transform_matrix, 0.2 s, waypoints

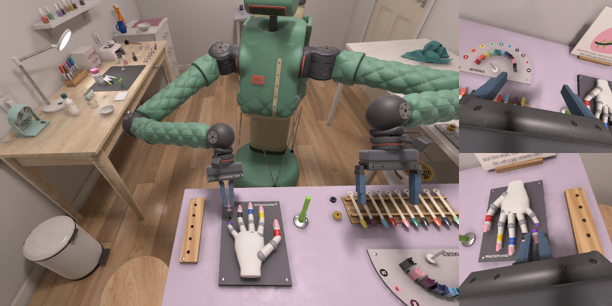R 801 -15 74, 64 25 -73, 36 -93 0, 12. L 774 389 192, 68 16 -72, 24 -97 1, 110. Base. Camera 1156 131 675, -67 -24 -71, -27 96 -7
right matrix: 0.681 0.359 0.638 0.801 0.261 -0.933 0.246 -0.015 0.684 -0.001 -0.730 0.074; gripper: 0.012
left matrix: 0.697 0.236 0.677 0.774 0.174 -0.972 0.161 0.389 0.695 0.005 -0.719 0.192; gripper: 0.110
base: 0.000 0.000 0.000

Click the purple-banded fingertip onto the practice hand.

right matrix: 0.705 0.268 0.657 0.808 0.195 -0.964 0.183 -0.012 0.682 -0.001 -0.731 0.058; gripper: 0.000
left matrix: 0.698 0.236 0.676 0.774 0.173 -0.972 0.161 0.389 0.695 0.005 -0.719 0.192
